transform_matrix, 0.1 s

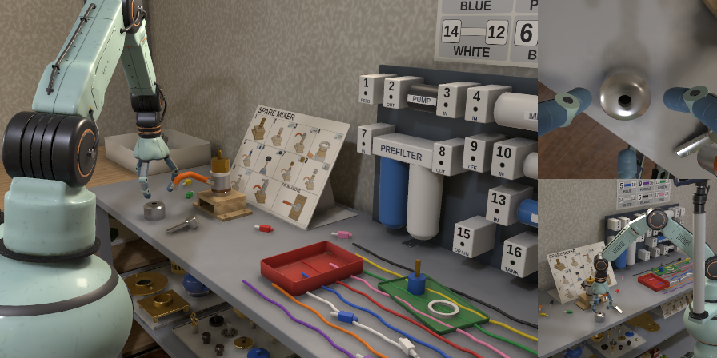R 376 399 85, 1 2 -100, 11 -99 -2, 68, tips 0 -42 147, 36 21 146, -36 21 146. Base. Camera -345 -907 547, 63 72 -29, 75 -66 -1
matrix: 0.994 0.111 0.015 0.376 0.110 -0.994 0.020 0.399 0.017 -0.018 -1.000 0.085; gripper: 0.068; thumb: 0.000 -0.042 0.147; index: 0.036 0.021 0.146; middle: -0.036 0.021 0.146
base: 0.000 0.000 0.000

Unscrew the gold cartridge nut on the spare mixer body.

matrix: 0.999 -0.037 0.009 0.387 -0.038 -0.999 0.017 0.392 0.008 -0.018 -1.000 0.140; middle: -0.037 0.021 0.146
